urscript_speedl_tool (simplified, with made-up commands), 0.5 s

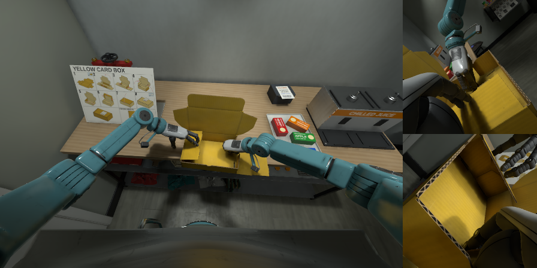R 143 652 364, 10 95 29, -93 -1 36, 0, tips 15 37 125, 21 50 125, 4 52 124. L -73 583 357, 23 97 0, -97 23 -4, 92, tips 15 6 124, 21 -101 126, 4 -101 125. Base. Head 0 54. Camera 1432, 0 81 58, 100 0 0

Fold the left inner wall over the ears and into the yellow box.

right: speedl(in_tool([0.000, 0.000, 0.000, 0.00, 0.00, 0.00]), a=5)
right: rq_move(254)
right: set_thumb([0.000, 0.000, 0.000])
right: set_index([0.000, 0.000, 0.000])
right: set_middle([0.000, 0.000, 0.000])
left: speedl(in_tool([-0.005, 0.004, 0.015, 0.22, 0.01, 0.14]), a=5)
left: rq_move(6)
left: set_thumb([0.000, 0.000, 0.000])
left: set_index([0.000, -0.002, -0.001])
left: set_middle([0.000, 0.000, 0.000])
set_base([0.000, 0.000, 0.000])
set_head([0.00, 0.00])
